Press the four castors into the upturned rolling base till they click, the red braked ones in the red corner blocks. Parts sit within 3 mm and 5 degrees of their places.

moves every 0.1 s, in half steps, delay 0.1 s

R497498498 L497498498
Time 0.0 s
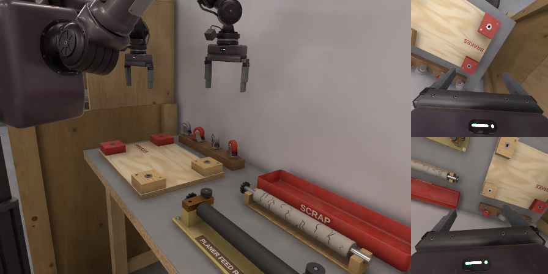C517 R514529467500600500416500554110e485449397 L432538542500600500416500554110e358457529

R497494498 L497494498
R497482498e501484507 L497484498e504486500
R496468500e502468508 L496468500e506470501
R496454500e502456508 L496456500e504460500
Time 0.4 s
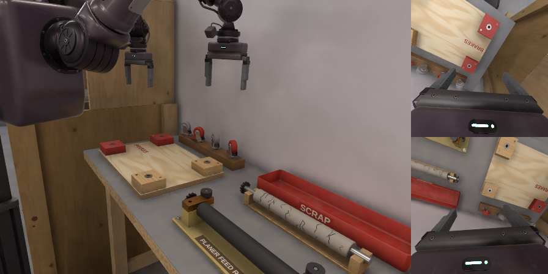C517 R514526467500600500416500554110e485447397 L432536542500600500416500554110e358456529

R497446498e498454508 L497448498e505456498
R497448498e498454508 L497448498e506456497
R497454498e500456509 L498452499e506460497
R497458501e501458510 L497458501e507462499
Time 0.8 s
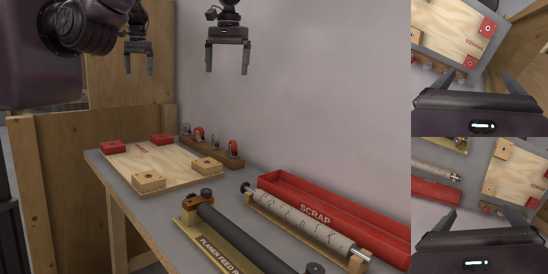C517 R514515467500600500416500554110e484437397 L432525542500600500416500554110e358446529

R497460501e502460508 L496462500e506462501
R496460500e503460506 L496464500e504462500
R495458497e502460505 L496460500e504462500
R497458498e501458507 L497456498e504462500
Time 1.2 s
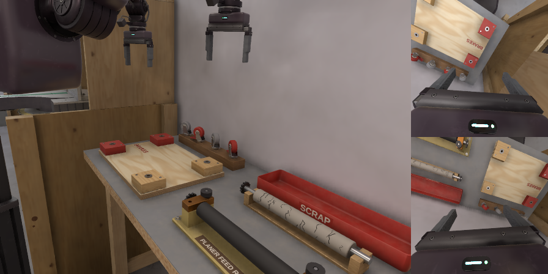C517 R514506467500600500416500554110e484428397 L432516542500600500416500554110e358437529

R497464498e504460509 L497462498e506464501
R497476498e507470508 L497478498e507472504
R496490500
hold
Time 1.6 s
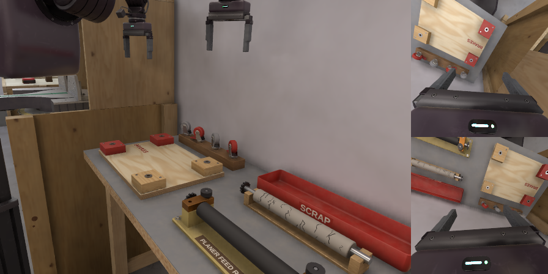C517 R514500467500600500416500554110e485420397 L432510542500600500416500554110e358429529

L496498500
hold
hold
B500499498
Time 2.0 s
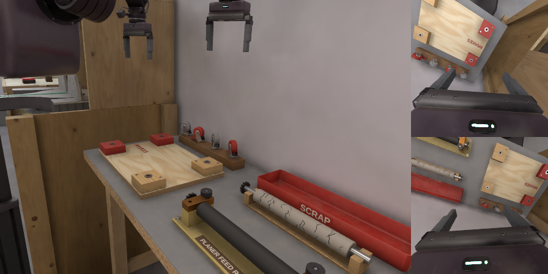C517 R514500468500600500416500554110e485420397 L432510542500600500416500554110e358428529

B501496491
B502491478
R502500497 B503485464
B504479452
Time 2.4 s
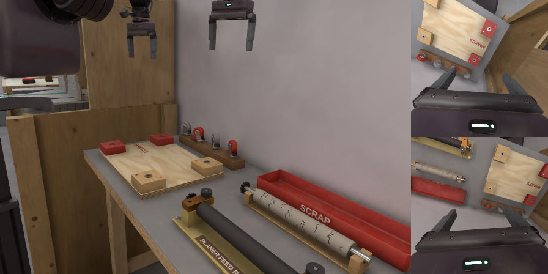C517 R517499461500600500418500558110e485420393 L438510539500600500418501558110e363428529

B504475442
B504472434
B505469429
B505468427
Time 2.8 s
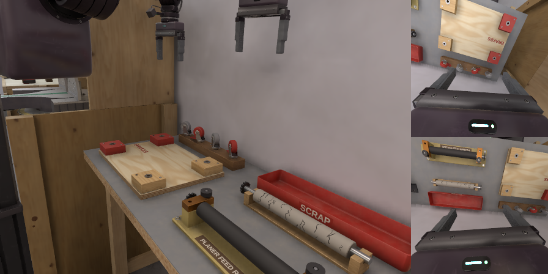C517 R532500429500600500430500572110e488420370 L470510520500600500431500572110e390428525

B505469427
B504471430
B504474437
B504477446
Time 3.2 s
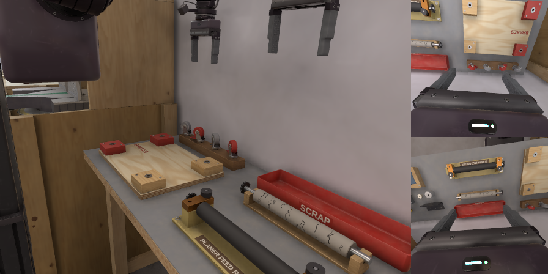C517 R541500388500600500448499585110e485420341 L500510490500600500448500585110e424428514

B503481456
B502487468
B502493482
hold
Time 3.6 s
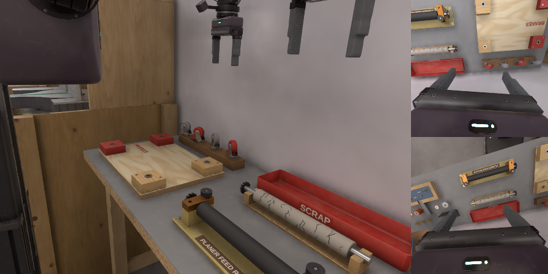C517 R542500365500600501458499591110e480420323 L514510472500600500459500591110e443428503

hold
hold
hold
hold
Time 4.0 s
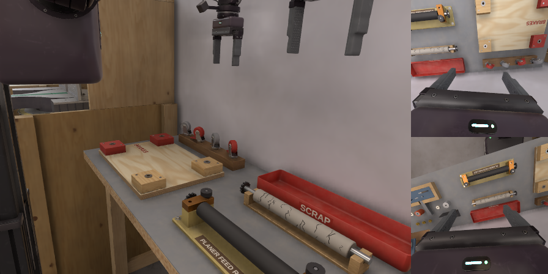C517 R542500366500600500459500591110e479420322 L513510473500600500459500591110e445428502

R498500495 L494514515500508500460
L486532541500518500460
L480550564500526500460
L475562580500530500500
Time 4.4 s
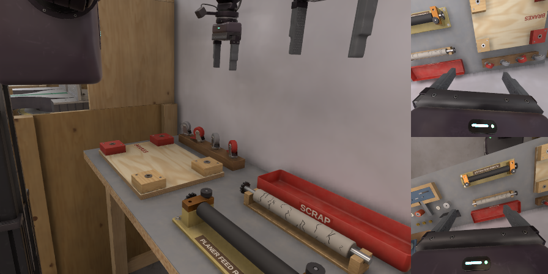C517 R542500364500600501459499591110e479420322 L513515477500600500468500595106e444430505

L475566585500532500461e481522538
L477566581500534500500e484522532
L477564577500536500500e484532537
L477564577501534498500e485552547
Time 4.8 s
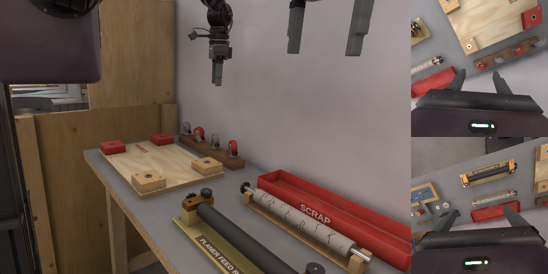C517 R542500366500600500459500591110e480420322 L508530496499600500492500600060e439435514

L476566579501534498500e486558545
L476566583500534500500e485558540
L476566583500534500500e486556533
L475566580500534500500e486554529
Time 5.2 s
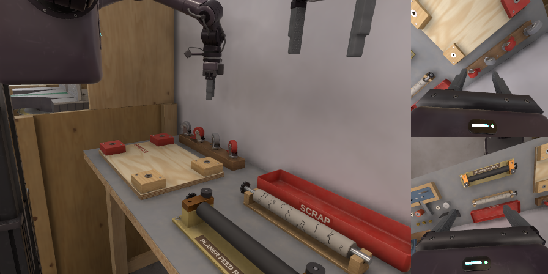C517 R542500365500600500459500591110e479420322 L504544513500600500518500598060e435446524

L476564579500536500500e489554524
L478564580501536498500e488556521
L478564580501534498500e494554515
L478564575501532498500e496554511
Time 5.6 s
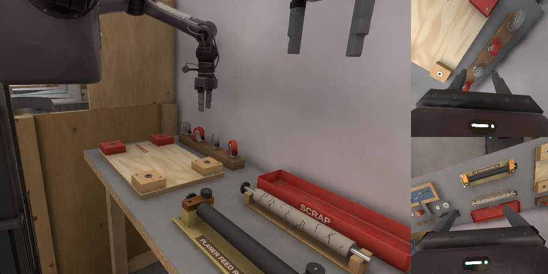C517 R542500365500600500459500591110e479420322 L499559531500600500544500590060e431458530

L481566558500526500500e504546505
L487564539500518500500e512546500
L495544518e510538499
L496526503503502499500
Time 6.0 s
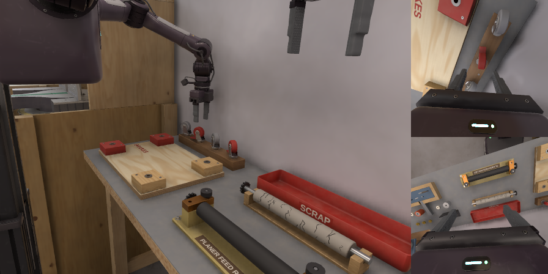C517 R542500366500600500459500591110e479420322 L496574543500600499558501581060e430468531

L499512497
L499506497
hold
hold
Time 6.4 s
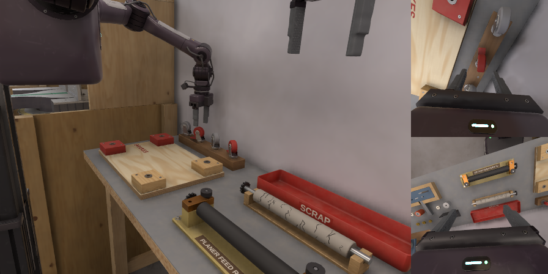C517 R542500365500600500459500591110e479420322 L496577543500600500559500581060e431471531

hold
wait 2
L494496499
hold
hold
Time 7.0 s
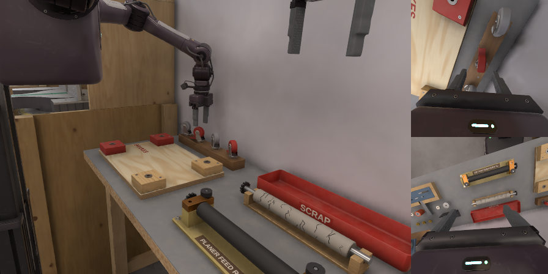C517 R542500365500600500459500591110e479420322 L496577543500600500559500581060e431471532

hold
L497518501500500500494
L497538501500500500488
L496554503
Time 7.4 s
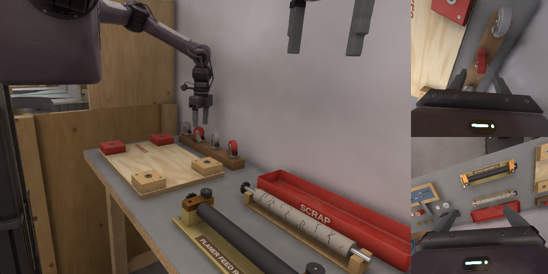C517 R542500365500600500459500591110e479420322 L496579543500600500559500581060e431472531

L498558503498500499482
L498550503
L498538503
L497520501
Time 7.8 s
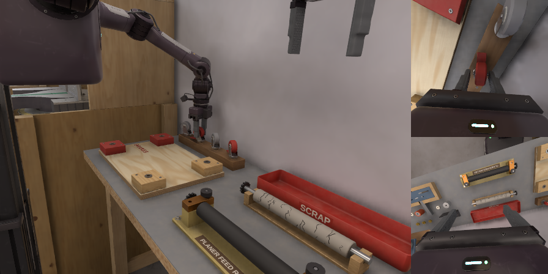C517 R542500365500600500459500591110e479420322 L496591544500600499559501581042e434479529

hold
hold
L497498498502500501460
L498498499502500501460
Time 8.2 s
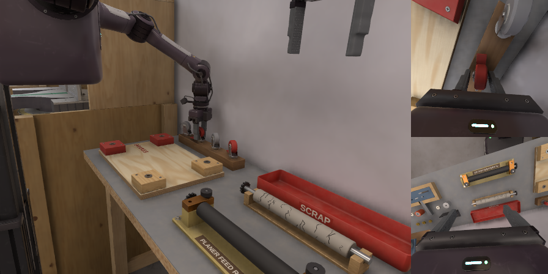C517 R542500365500600500459500591110e479420322 L496593544500600500559500581042e435481529

L498498499501500498460
hold
hold
L497498501500500500469
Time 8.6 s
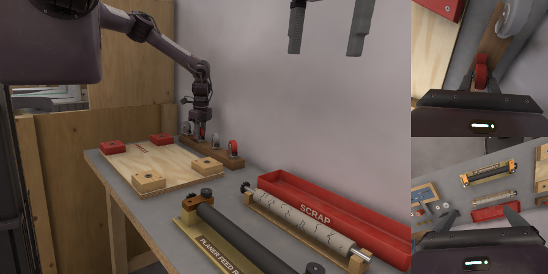C517 R542500365500600500459500591110e479420322 L496593544500600500559499581028e434481529

L497494498
L497474498
L497450498
L493428501
